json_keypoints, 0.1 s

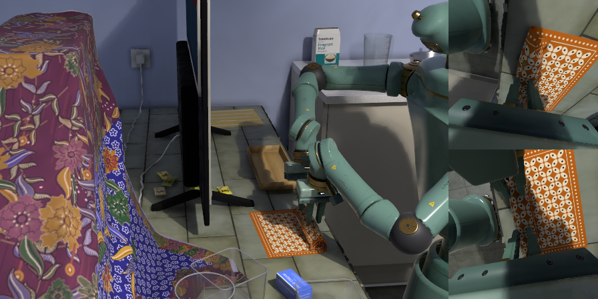R 493 -53 55, 0 27 -96, 100 4 1, 16. L 490 32 54, 1 -25 -97, 100 3 1, 16. Base. Camera 864 1388 776, -9 -93 -35, -100 10 0
{"right": {"points": [492.8, -85.0, 170.2, 474.7, -53.7, 54.4, 510.4, -52.3, 54.7]}, "left": {"points": [488.7, 62.8, 170.5, 508.2, 33.0, 54.5, 472.3, 31.8, 54.3]}, "base": [0.0, 0.0, 0.000]}

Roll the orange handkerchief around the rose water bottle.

{"right": {"points": [509.4, -84.8, 169.6, 491.0, -53.6, 53.8, 527.4, -52.2, 54.1]}, "left": {"points": [505.5, 63.7, 168.9, 525.2, 34.0, 52.9, 489.4, 32.8, 52.7]}, "base": [0.0, 0.2, 0.000]}
